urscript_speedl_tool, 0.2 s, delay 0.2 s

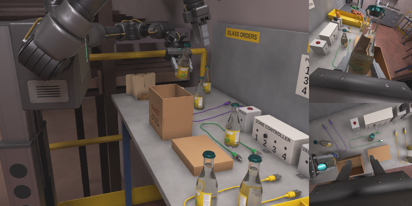R 169 123 1011, 26 96 7, 27 0 -96, 54. L 122 257 1175, 16 46 -87, -98 -5 -21, 53. Base. Camera 504, 0 33 94, 100 0 0

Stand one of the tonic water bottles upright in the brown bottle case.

speedl(in_tool([-0.076, -0.086, -0.053, 0.00, 0.00, 0.00]), a=5) # right
rq_move(131) # right
speedl(in_tool([0.086, 0.067, 0.187, -0.10, 0.58, 0.11]), a=5) # left
rq_move(154) # left
set_base([0.000, 0.000, 0.00])
